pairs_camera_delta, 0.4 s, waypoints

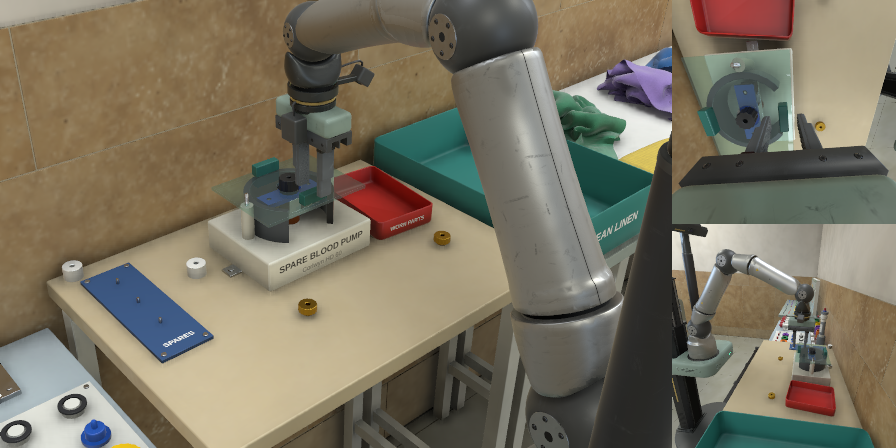R -33 -61 1201, -1 86 51, 67 39 -63, 37. Camera 710, 1 -86 -52

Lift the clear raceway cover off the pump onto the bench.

position x=+0 y=+14 z=+9 rotation rx=+0.0 ry=+0.3 rz=+0.2 grip=-37
